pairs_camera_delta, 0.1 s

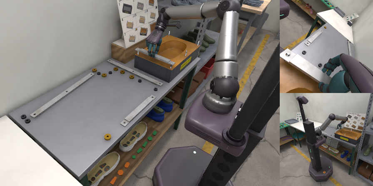R 86 -234 1139, -6 79 62, -56 48 -67, 25, tips 17 26 124, 24 66 126, 6 66 125, -11 43 56, -22 42 51. Base. Camera 1509, 7 -77 -64

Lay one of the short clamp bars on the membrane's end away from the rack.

position x=-1 y=+5 z=+3 grip=-15 thumb thumb_x=+0 thumb_y=+16 thumb_z=-5 index index_x=-1 index_y=-10 index_z=-3 middle middle_x=+0 middle_y=-9 middle_z=-3 ring ring_x=+0 ring_y=+0 ring_z=+0 little little_x=+0 little_y=+0 little_z=+0 | base forward=+0 left=+0 turn_left=+0.0
